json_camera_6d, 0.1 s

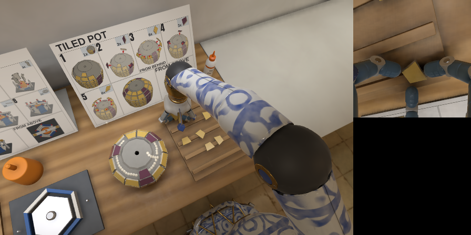R -2 -7 763, -4 40 92, -92 -38 12, 34, tips 0 -25 133, 22 13 133, -22 12 133. Base. Camera 713, 5 -40 -91
{"arm": {"position": [-0.002, -0.007, 0.763], "rotation": [-0.392, 0.838, -0.379, -0.919, -0.376, 0.120], "gripper": 0.034, "thumb": [0.000, -0.025, 0.133], "index": [0.022, 0.013, 0.133], "middle": [-0.022, 0.012, 0.133]}, "base": [0.000, 0.000, 0.000]}

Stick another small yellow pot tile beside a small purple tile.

{"arm": {"position": [-0.002, -0.006, 0.765], "rotation": [-0.393, 0.838, -0.378, -0.919, -0.377, 0.118], "gripper": 0.034, "thumb": [0.000, -0.025, 0.133], "index": [0.022, 0.013, 0.133], "middle": [-0.022, 0.012, 0.133]}, "base": [0.000, 0.000, 0.000]}
